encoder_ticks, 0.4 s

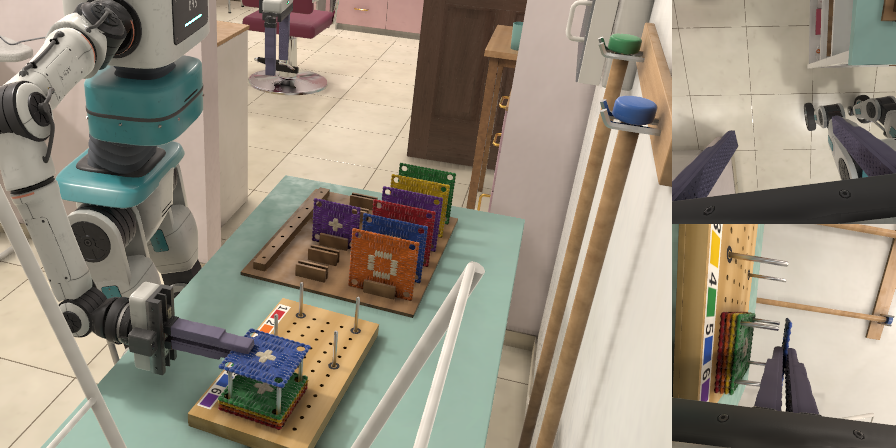R joints 54 85 -125 79 -83 -70 95, 434 -635 103, 99 -11 0, 0 0 100, 5. L joints 97 98 -79 143 104 -101 47, 241 350 222, 0 0 -100, 0 -100 0, 128. Torso joints 391. Base. Camera 669 -1453 775, -12 87 -48, 98 17 6
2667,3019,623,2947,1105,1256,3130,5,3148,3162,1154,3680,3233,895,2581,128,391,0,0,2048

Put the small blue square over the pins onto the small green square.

2657,3000,621,2929,1110,1286,3141,0,3147,3162,1154,3680,3232,895,2581,128,391,0,0,2048
